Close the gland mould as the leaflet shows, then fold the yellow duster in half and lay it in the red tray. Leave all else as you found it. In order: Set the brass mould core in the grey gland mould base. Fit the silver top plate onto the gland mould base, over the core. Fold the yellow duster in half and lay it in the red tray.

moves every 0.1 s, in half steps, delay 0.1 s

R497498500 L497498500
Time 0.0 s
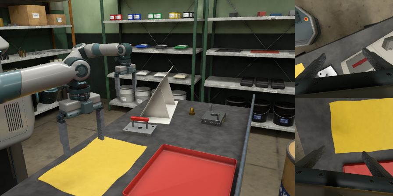C518 R445601426500600500564500577128e374545381 L465605595500600500564500577128e390545634

R497496500 L497494500
R497488500e503492503 L497488500e503490500
R497476500e503480503 L497476500e503480500
R497464500e503466503 L497464500e503466500
R496454499e503456503 L497452500e503456500
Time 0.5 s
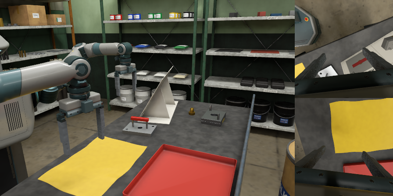C518 R445600426500600500564500577128e374544381 L465603595500600500564500577128e390543634

R496442499e502448504 L497442500e504448498
R496436499e502444504 L498436499e504446498
R497436500e503444505 L497436497e504448498
R497440500e503448505 L498440499e506448500
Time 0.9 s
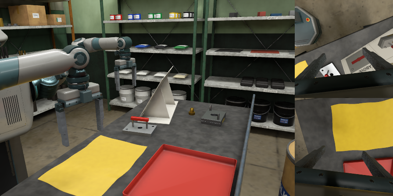C518 R445591426500600500564500577128e374535381 L465594595500600500564500577128e390535634

R497444500e505450504 L497444500e503450500
R497450500e503452503 L497448500e503450500
R497448500e503452503 L496448499e503450500
R497450500e503452503 L496448499e503450500
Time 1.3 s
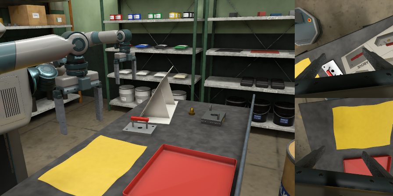C518 R445581426500600500564500577128e374526381 L465585595500600500564500577128e390526633

R498446499e503450503 L497446500e503450500
R498448499e503450503 L497448500e504450501
R497446500e503448503 L497446500e504448501
R496442499e503444503 L497442500e506446500
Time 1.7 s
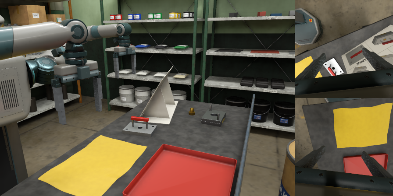C518 R445572426500600500564500577128e374518381 L465576595500600500564500577128e390517634

R496440499e502444504 L497440500e504444498
R496444499e503448503 L497444500e504448498
R497448500e503450503 L496446499e504450498
R497450500e503452503 L497448500e504450501
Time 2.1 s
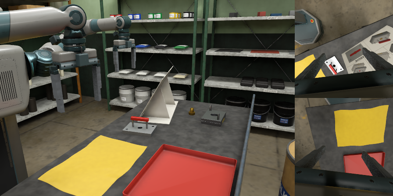C518 R445563426500600500564500577128e374508381 L465566595500600500564500577128e390508633

R497444500e503448503 L498444499e506448500
R497444500e503448503 L497444500e506448500
R496442499e503446503 L496442499e504446498
R496444499e503448503 L496444499e503448500
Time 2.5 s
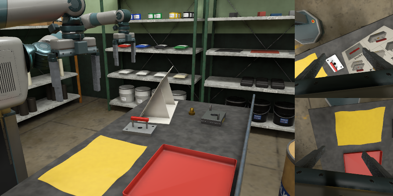C518 R445554426500600500564500577128e374499381 L465557595500600500564500577128e390499634

R496448499e503450503 L496448499e503448500
R497456500e504454501 L497456500e504452501
R497470500e504466501 L497468500e504462501
R497482500 L497480500
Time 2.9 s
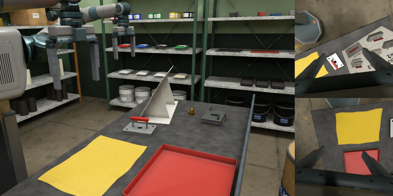C518 R445545426500600500564500577128e374490381 L465549595500600500564500577128e390489634

hold
hold
hold
B500503500
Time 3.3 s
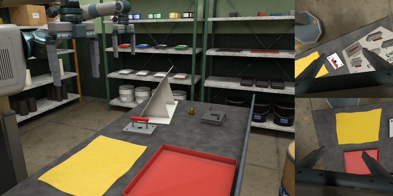C518 R446543426500600500564500577128e374488381 L465547595500600500564500577128e390487634

B501510500
B501519500
B502528501
B502536501
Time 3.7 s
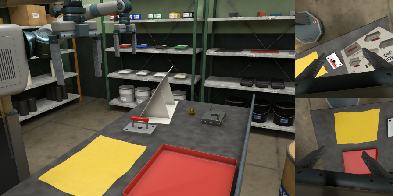C518 R448543429500600500564500577128e376487384 L468546598500600500564500577128e392487636

B503543501
B503549501
B504554501
B504558501
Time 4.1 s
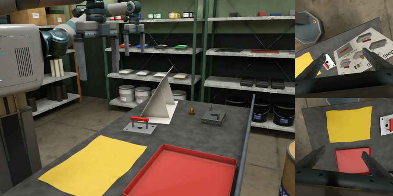C518 R462543444500600500563500577128e389487397 L481547613500600500563500577128e404487649

B504561501
B504562502
L497498500 B504562501
B503560501
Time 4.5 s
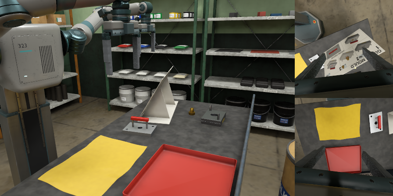C518 R480543463500600500563500578128e406487415 L498547632500600500563500578128e420487668

B503557501
B503552502
B503546501
B503540501
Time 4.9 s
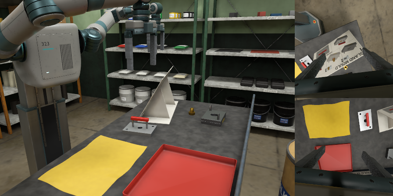C518 R496543481500600500563500578128e423487433 L514547650500600500563500578128e436487686

B502533500
B502524501
B501515500
hold
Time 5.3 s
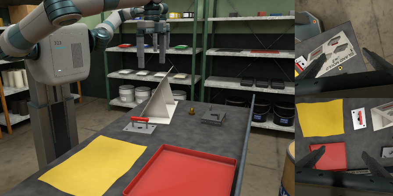C518 R505543490500600500563500578128e432487443 L522547660500600500563500578128e445487697

hold
hold
hold
hold
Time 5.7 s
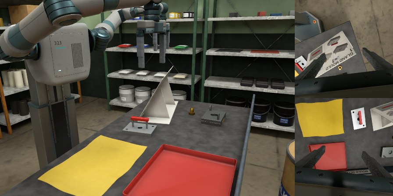C518 R504543490500600500563500578128e433487444 L522546659500600500563500578128e446487698

hold
hold
hold
hold
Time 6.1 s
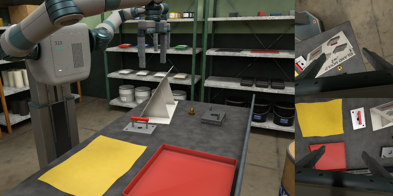C518 R505543491500600500563500578128e434487445 L523547660500600500563500578128e447487698

hold
hold
hold
L521504476500502500460
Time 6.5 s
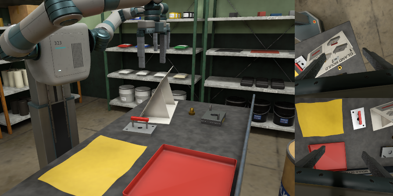C518 R505543490500600500563500578128e434487445 L523547660500600500563500578128e447487698

L545510449500504500460
L570518420500508500460
L583522408500508500476
L588524402500508500500
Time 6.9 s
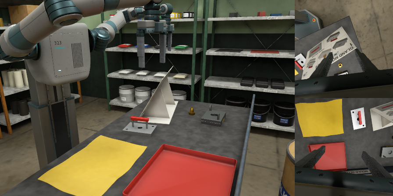C518 R505543490500600500563500578128e434487445 L531549651499600500565500576064e456488696

L590522400498508499500
L587520398500510497500e643586452
L581516401500510497500
L560510422
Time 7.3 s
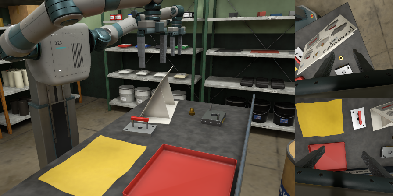C518 R505543490500600500563500578128e434487445 L546553633499600500569500572064e479497689

L535504448
L516498469
L508496478498502499500
L507496480
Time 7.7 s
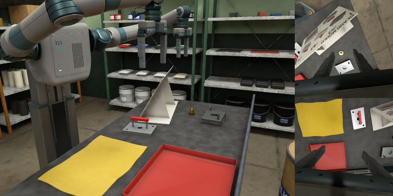C518 R505543490500600500563500578128e434487445 L553554624500600500570500571064e495512681

L510500479
L511502478e538554469
Re503500505 L511500478500502500500e535540469
L510498477e528524474
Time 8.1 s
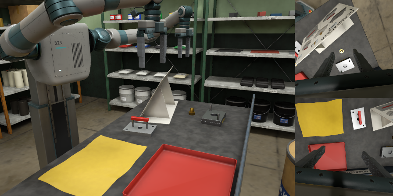C518 R505543490500600500563500578128e434487445 L555554620500600500571501570064e500520677

Re503498505 L510496477501502498500e527510476
Re503500505 L514494469501504498500e531502471
Re502504504 L520494453e538500459
L530492436500506500500e551502444
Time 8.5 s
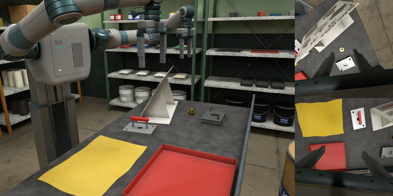C518 R505543491500600500563500578128e433486445 L558554617500600500572500570064e504522674

Re505506504 L536494420e557498435
L539516412501506498500
L537546412500508497500
L528580429500508497500
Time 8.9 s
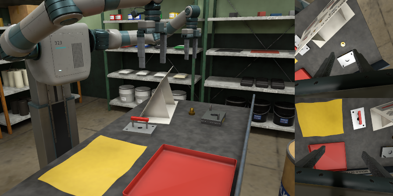C518 R505543490500600500563500578128e433487445 L564556603500600500574500567064e513522664

L517610454498508499500
L506626478498508499500
L501634493498510499500
L497634497498510499500
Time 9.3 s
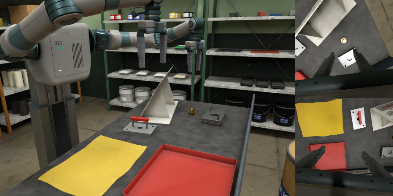C518 R505543490500600500563500578128e433487445 L567574595500600500577500563064e516527659

L497634497500510500500
L497634497500508500500
L498634496500508500500e500526497
L497632497498508499500
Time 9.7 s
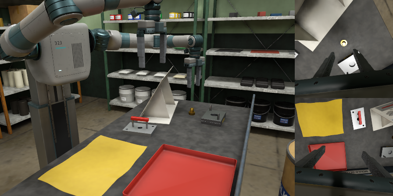C518 R505543490500600500563500578128e433487445 L567598595500600500581500559064e514532661

L497624497498508499500
L498602499498508499500
L498574499
L498540499
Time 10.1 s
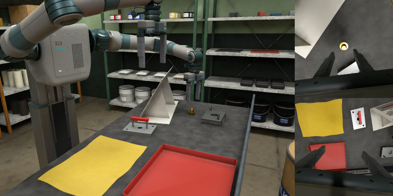C518 R505543491500600500563500578128e433487445 L568619594500600500584500555064e515536660

hold
hold
hold
hold
hold
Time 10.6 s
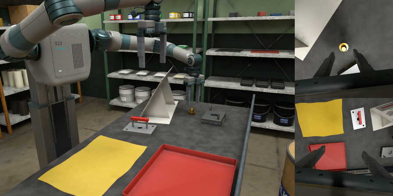C518 R505543490500600500563500578128e433487445 L568623594500600500584500555064e515538659

L496496499
L496494499
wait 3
L493526505501500498484
L492554509
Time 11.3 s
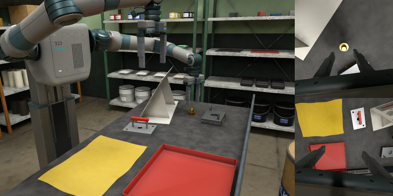C518 R505543490500600500563500578128e433487445 L567622594500600500584500555064e515538660

L491574511
L495568509
L496546505
hold
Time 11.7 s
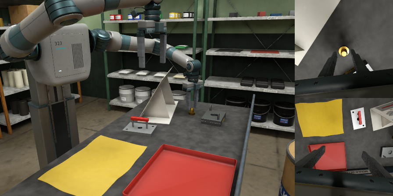C518 R505543490500600500563500578128e433487445 L567633596500600500584500555048e514541659

hold
L497496500500500500460
L497496500500500500460
L497496500500500500470
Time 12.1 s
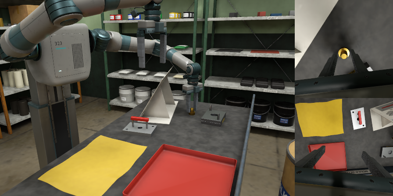C518 R505543490500600500563500578128e433487445 L567636596500600500584500554030e514542659

hold
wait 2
L501460496
L506426490
L526398473
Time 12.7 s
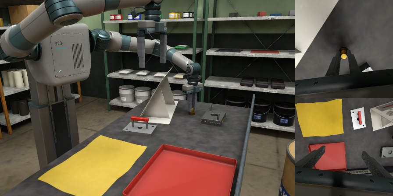C518 R505543490500600500563500578128e433487445 L567635596500600500584500554023e514542659

L544396456500502500500
L568416434
L584440422
L595466413500502500500e561514378
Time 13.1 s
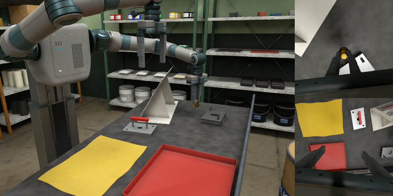C518 R505543491500600500563500578128e433487445 L573619590500600500584500554023e518540654

L595480413
L583488424
L567492439501502496500
L540494463
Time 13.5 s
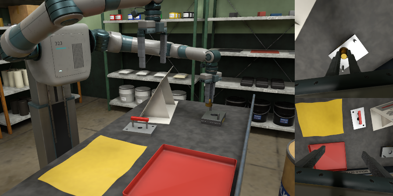C518 R505543490500600500563500578128e433487445 L589615575499600500585501553023e527542633

hold
L503496497
hold
hold
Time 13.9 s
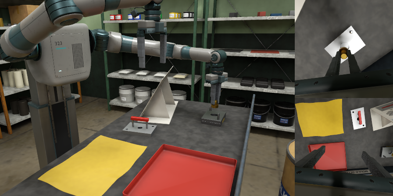C518 R505543490500600500563500578128e433487445 L595615570500600500585500553023e529543626

hold
Le504492490
Le507476492
Le507470492
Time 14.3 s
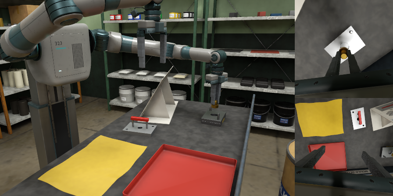C518 R505543490500600500563500578128e433487445 L595615570500600500585500552023e529543626

Le508468491
Le507464492
Le508466491
Le508470488
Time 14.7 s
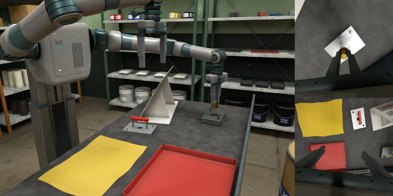C518 R505543490500600500563500578128e433486445 L595615570500600500585500552023e530537626

Le508476485
hold
hold
hold
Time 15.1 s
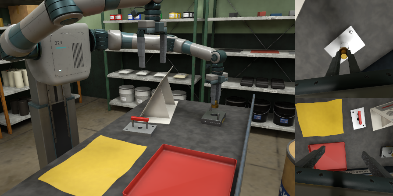C518 R505543490500600500563500578128e433486445 L595615570500600500585500553023e531532625

hold
L498518506
L498540509
L498558511
L498556506
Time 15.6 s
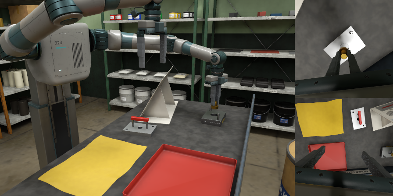C518 R505543490500600500563500578128e433487445 L595618571500600500585500553023e531533625

L497546503
L496538502
L497530500
L497526500
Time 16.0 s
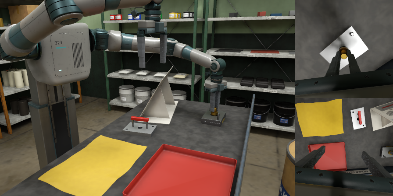C518 R505543490500600500563500578128e433487445 L595627571500600500585500553023e531538624

L497516500
hold
L496502499
hold
